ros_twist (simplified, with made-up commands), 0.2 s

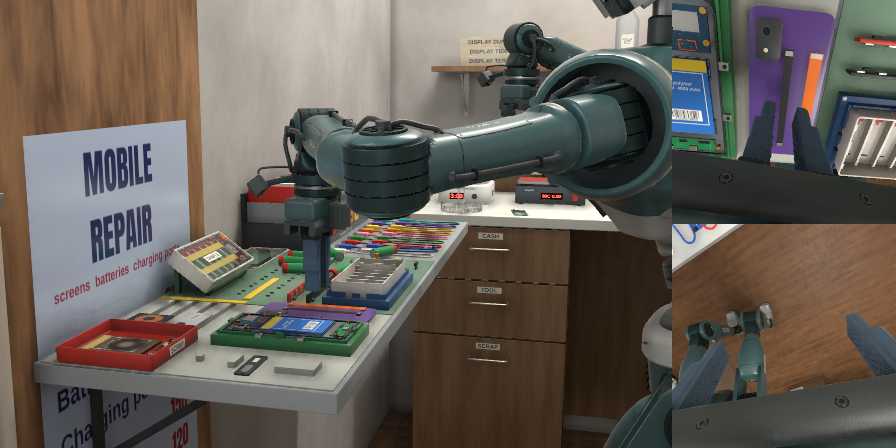R 346 -348 1101, 1 0 -100, 0 -100 0, 110. L 415 292 956, 0 1 -100, 13 -99 0, 18. Base. Camera -188 1239 1230, 51 -84 -17, -86 -52 -1

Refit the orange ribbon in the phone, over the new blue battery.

right_twist: {linear: {x: 0.000, y: 0.000, z: 0.000}, angular: {x: 0.00, y: 0.00, z: 0.00}}
right_gripper: {position: 0.110}
left_twist: {linear: {x: -0.024, y: -0.093, z: -0.042}, angular: {x: 0.00, y: -0.03, z: 0.45}}
left_gripper: {position: 0.018}
cmd_vel: {linear: {x: 0.000, y: 0.000}, angular: {z: 0.00}}
